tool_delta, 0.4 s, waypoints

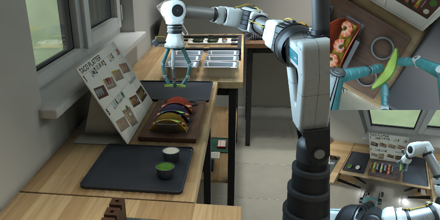R 20 516 1630, -3 99 -10, 18 11 98, 35, tips 0 -9 200, 27 15 200, -28 15 200. Camera 614, -2 36 93, 100 4 0

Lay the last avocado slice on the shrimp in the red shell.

R479388513507499500486t500505498i496496499m504496499
